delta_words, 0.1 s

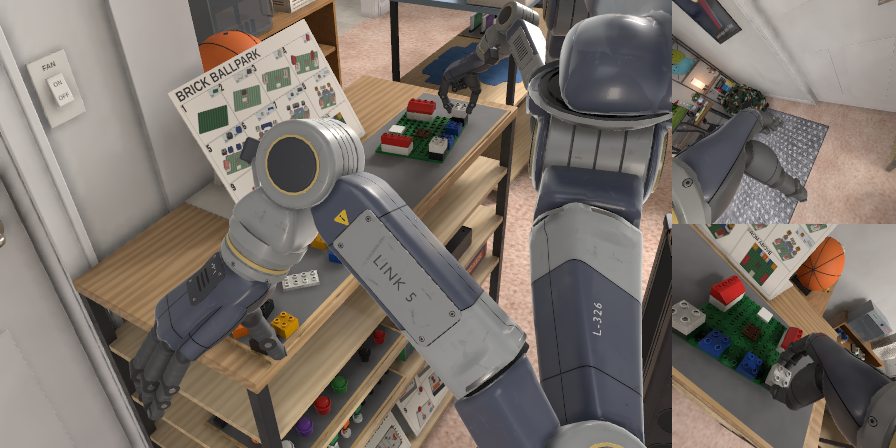R 228 700 1342, 0 100 0, -91 0 42, 26, tips 16 24 124, 23 65 125, 6 65 125, -11 43 56, -22 42 51. L -154 460 394, 0 100 0, 95 0 31, 96, tips 15 12 123, 21 -106 124, 4 -106 125, -13 -107 122, -28 -104 102. Base. Camera 755, -5 60 80, 100 9 0

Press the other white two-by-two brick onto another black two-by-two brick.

R down 7 tipaway 0 close 15t502525492i499489497m499488495r500500500l501499501 L right 0 B500500500
